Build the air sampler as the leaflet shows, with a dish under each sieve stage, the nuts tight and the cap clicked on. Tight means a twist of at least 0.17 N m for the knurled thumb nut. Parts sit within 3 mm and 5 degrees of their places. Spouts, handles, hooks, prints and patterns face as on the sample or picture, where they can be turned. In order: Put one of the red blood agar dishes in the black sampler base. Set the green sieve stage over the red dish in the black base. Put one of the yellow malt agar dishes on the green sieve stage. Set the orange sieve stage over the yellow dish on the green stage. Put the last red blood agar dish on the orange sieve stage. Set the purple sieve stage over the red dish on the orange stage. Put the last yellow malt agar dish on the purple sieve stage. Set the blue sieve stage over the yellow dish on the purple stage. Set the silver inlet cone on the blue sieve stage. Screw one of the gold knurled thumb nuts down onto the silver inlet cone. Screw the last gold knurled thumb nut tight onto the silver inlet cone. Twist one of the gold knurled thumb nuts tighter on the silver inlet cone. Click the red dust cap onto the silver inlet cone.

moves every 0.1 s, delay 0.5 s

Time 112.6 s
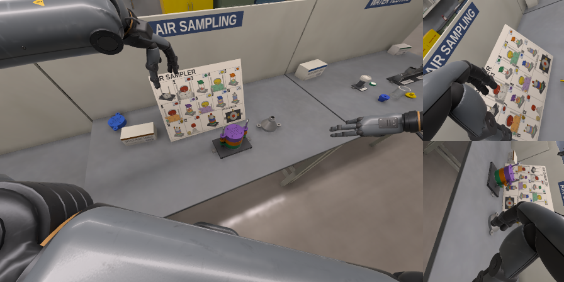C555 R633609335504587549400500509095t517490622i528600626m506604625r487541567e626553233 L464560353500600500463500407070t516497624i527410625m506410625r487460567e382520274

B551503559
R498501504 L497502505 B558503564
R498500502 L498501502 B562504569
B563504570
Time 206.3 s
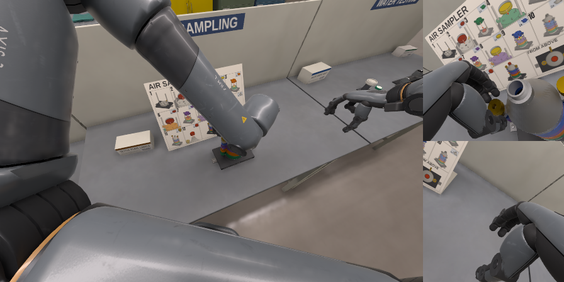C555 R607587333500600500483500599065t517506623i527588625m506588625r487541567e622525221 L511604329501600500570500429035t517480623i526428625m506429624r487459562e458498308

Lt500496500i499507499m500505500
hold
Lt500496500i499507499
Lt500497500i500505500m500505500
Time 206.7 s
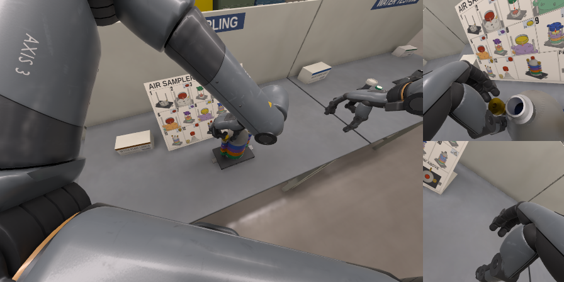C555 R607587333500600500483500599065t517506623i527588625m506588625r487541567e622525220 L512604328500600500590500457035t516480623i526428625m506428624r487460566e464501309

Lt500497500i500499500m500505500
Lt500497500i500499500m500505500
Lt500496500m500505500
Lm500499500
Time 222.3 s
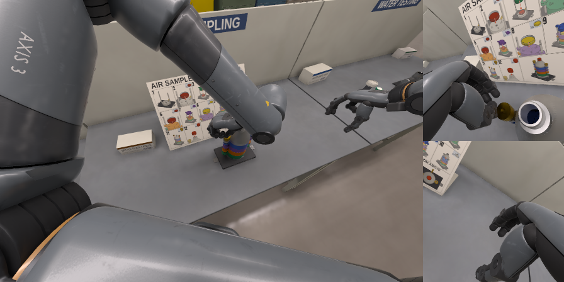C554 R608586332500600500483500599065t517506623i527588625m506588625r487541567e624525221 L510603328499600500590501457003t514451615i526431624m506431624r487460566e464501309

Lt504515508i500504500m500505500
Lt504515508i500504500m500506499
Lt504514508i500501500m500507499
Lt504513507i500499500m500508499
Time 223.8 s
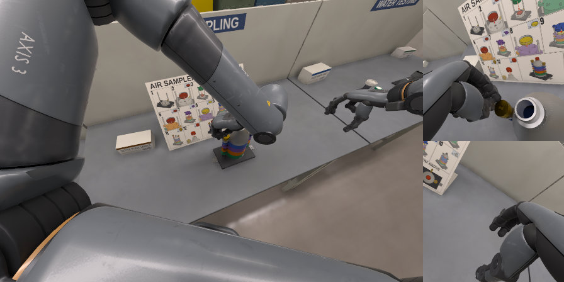C554 R607586333500600500483500599065t517506623i527588625m506588625r487541567e624525221 L510603328499600500590501457000t513444617i525440624m506438627r487460566e464501310

L509503498500531499500e484493497
L509502497500532499500r500499497e481496498
L509502497499532499500e478498498
L509502497499532499500t509480487m500525486e477499498
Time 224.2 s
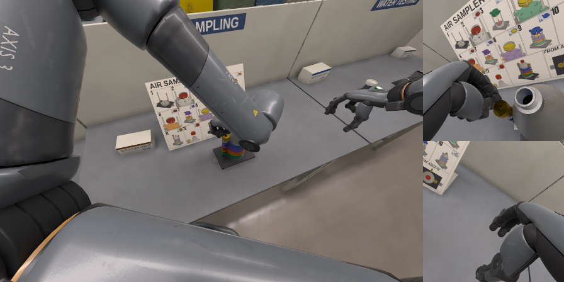C555 R607586333500600500483500599065t517506623i527588625m506588625r487541567e623525221 L511603329499600501573501431000t512443617i524442624m506439627r487460562e460499309

L509502495500528499500r500499499
L507501493500516500500
R502500497 Lr500499499
hold
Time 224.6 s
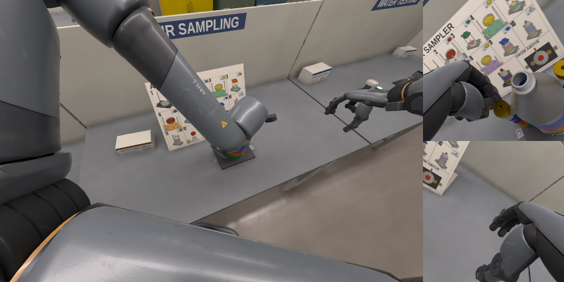C555 R607586333500600500483500599065t517506623i527588625m506588625r487541567e623525220 L510603329499600501535501406000t512444617i524442624m506439627r487459559e451496307

Lr500499500
L504500493t509482488i499514493m500524487
L502497497t505496497i500505497m500513492r500501503
L500494500t500520504i501491500m500497497r500501505
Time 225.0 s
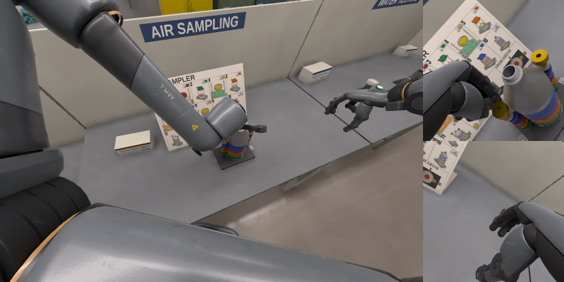C555 R607587332500600500483500599065t517506623i527588625m506588625r487541567e623525219 L511604329499600501499501400000t512443617i524444623m506439627r487458557e442496305

L499487501t504529506i501484501m500488498r500503508
L498483501t503531506i502483502m500488499r500502507
R499500500 L499483502t503524504i501489502r500501505
R498500502 L500486502t501512501r500500503
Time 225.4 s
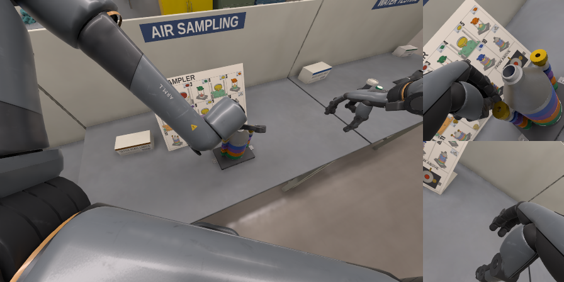C555 R607587332500600500483500599065t517506623i527588625m506588625r487541567e623525219 L511604329500600501499501400000t513444617i524445623m506439627r486457556e441496305

L501492501
hold
hold
R500500499 L500500500
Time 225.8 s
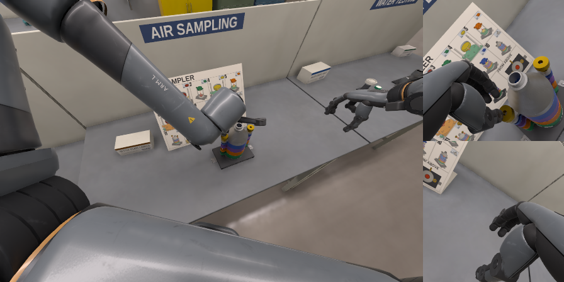C555 R607587333500600500483500599065t517506623i527587625m506588625r487541567e622525221 L510598331500600500498500400026t516471623i526430624m506429625r487460565e437494305

R501500499 L501498500
L502492501
L506487502500497500500e504492493
L514486504500493500500e516491495
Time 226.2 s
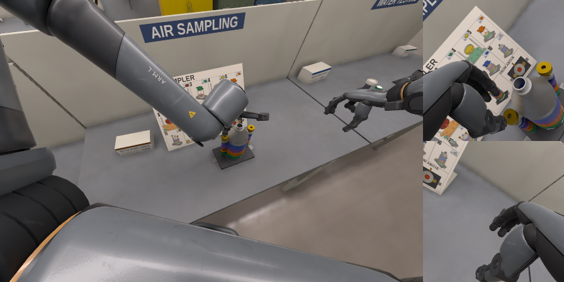C555 R606587333500600500483500599065t517506623i527588625m506588625r487541567e622525221 L510595331500600500498500400036t517479623i526427625m506427625r487460567e436493302

L522488505500489500500e528494499
L529492507500485500500
L533497509500483500500
L535503509500483500500
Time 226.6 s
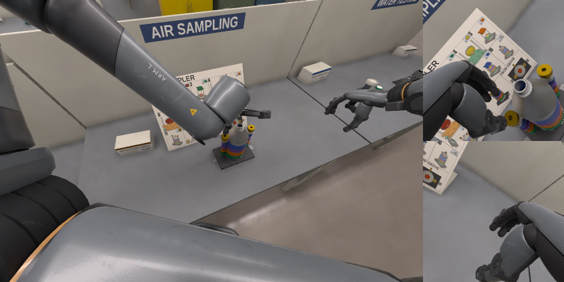C555 R607587333500600500483500599065t517506623i527588625m506588625r487541567e622525220 L511593332500600500499500400036t517479623i526427625m506427625r487460567e436492302

L533509508500484500500
L529516507500485499500e542517504
L524521505500488499500
L515524503500493500500
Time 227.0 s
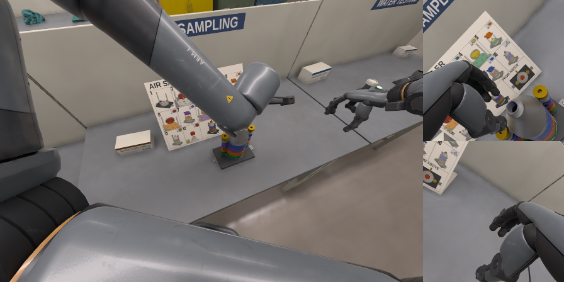C555 R607587333500600500483500599065t517506623i527588625m506588625r487541567e622525221 L521588334500600500518500402036t517479623i526427625m506427625r487460567e447490301

L506524502501497500500
L501520501
L500513500
L499506500
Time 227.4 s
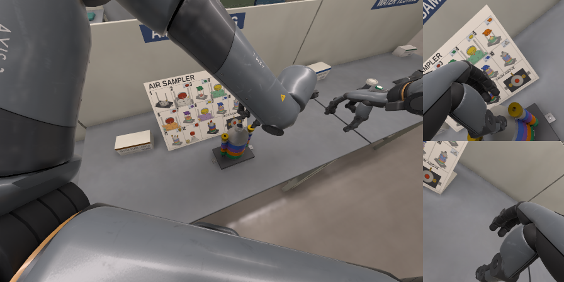C555 R607587333500600500483500599065t517506623i527588625m506588625r487541567e622525220 L535594337500600500541500409036t517479623i526427625m506427625r487460567e466496303

L499501500500500500500
hold
hold
Lt500496500i500505500m500504500
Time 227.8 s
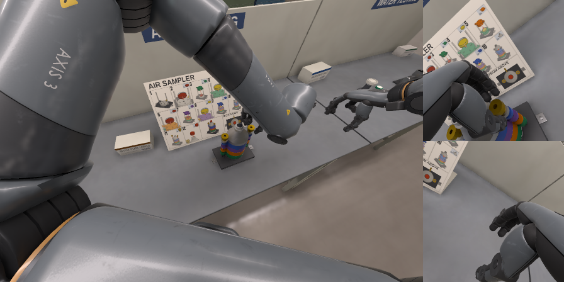C555 R607586333500600500483500599065t517506623i527588625m506588625r487541567e622525220 L538603338500600500545500411036t517479623i526427625m506427625r487460567e474502305

Lt500495500i499506500m500505500
Lt500495500i499506500m500505500
Lt500496500i499506500m500505500
Lt500496500i499506500m500505500
L500500500i499507499m500505500
Lt500499500i500501499m500505500
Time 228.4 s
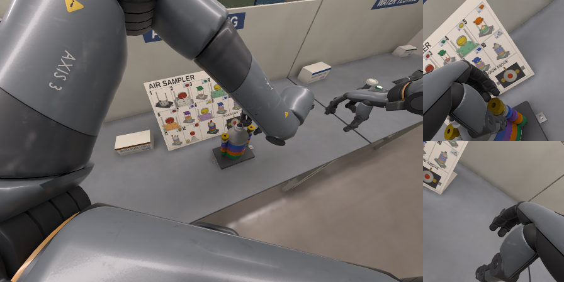C555 R607586333500600500483500599065t517506623i527588625m506588625r487541567e622525220 L538604338500600500545500411034t517479623i526428625m506428625r487460567e474503306

Lt501491498i499507498m500504498r500500499
Lt503476492i499514496m500510495r500500497
Lt504467487i498519494m500514493
L500500499500503500500t503474490i499516494m500512494r500500497
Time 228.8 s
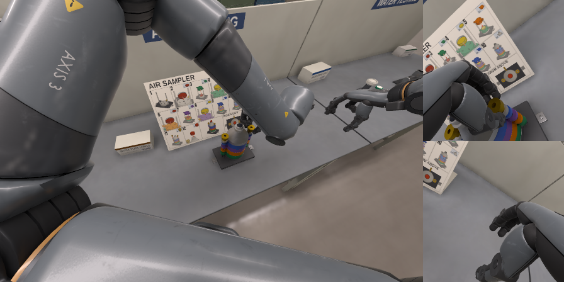C555 R607586333500600500483500599065t517506623i527588625m506588625r487541567e622525220 L538604338500600500545500411022t517473623i525435625m506434625r487460567e474503306

L500500500500512500500t503473490i499517494m500513494r500500497
L500500500500521500500m500514494r500500497e487492500
L500499500500524500500t503472489r500500497
L500500500500525500500t503471489i499517494r500500497
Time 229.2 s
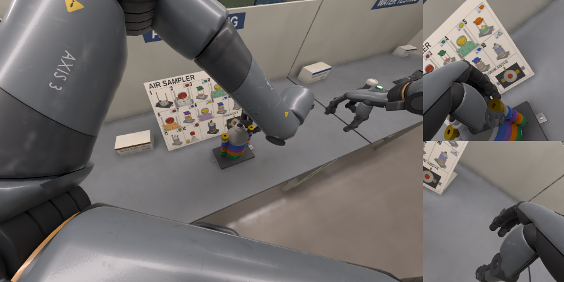C555 R607586333500600500483500599065t517506623i527588625m506588625r487541567e622525220 L538604338500600500545500411018t517471623i525437625m506437624r487460565e474503306

L500500500500525500500t503470488i499518494m500514494
L499499500500525500500t503469487i499518493r500499497e480495503
L499500500500525500500m500515493
L500500500500521500500t504466485i498520492m500516492
